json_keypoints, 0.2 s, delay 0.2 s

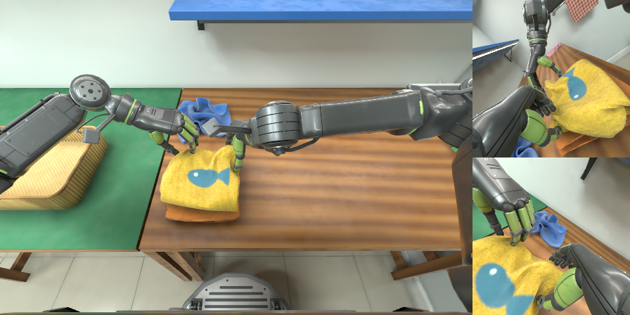R 432 8 81, -3 21 -98, 98 18 1, 70, tips 15 4 124, 21 89 125, 4 90 125, -13 90 121, -27 92 108. L 442 139 88, 1 -26 -97, -4 97 -26, 30, tips 15 -24 125, 21 -70 125, 4 -69 125, -13 -70 121, -27 -72 109. Base. Head 0 52. Camera 98 1 490, 62 0 -78, 0 -100 0
{"right": {"points": [435.5, -17.0, 198.8, 387.3, -0.3, 81.2, 475.9, 16.0, 81.7], "thumb": [15.2, 4.4, 124.3], "index": [21.1, 89.2, 125.4], "middle": [3.9, 89.8, 124.9], "ring": [-12.5, 90.0, 121.4], "little": [-27.5, 91.5, 108.1]}, "left": {"points": [441.4, 169.5, 204.2, 441.3, 162.8, 81.8, 443.4, 114.5, 94.6], "thumb": [15.4, -24.3, 124.9], "index": [21.0, -69.5, 125.3], "middle": [3.7, -69.1, 125.2], "ring": [-12.5, -70.0, 121.3], "little": [-27.4, -71.9, 109.1]}, "base": [0.0, 0.0, 0.000], "head": [-0.001, 0.899]}

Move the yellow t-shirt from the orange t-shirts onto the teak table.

{"right": {"points": [439.6, -15.9, 198.8, 391.5, 0.8, 81.1, 480.2, 17.2, 81.7], "thumb": [15.2, 4.4, 124.9], "index": [21.2, 89.4, 125.8], "middle": [3.8, 89.8, 124.8], "ring": [-13.1, 89.4, 121.4], "little": [-27.4, 91.7, 108.1]}, "left": {"points": [441.4, 169.5, 204.1, 441.3, 163.0, 81.7, 443.4, 114.3, 94.7], "thumb": [15.3, -24.4, 124.9], "index": [21.1, -69.6, 124.9], "middle": [3.8, -69.8, 124.8], "ring": [-12.6, -70.1, 121.2], "little": [-27.3, -72.0, 109.1]}, "head": [0.001, 0.899]}
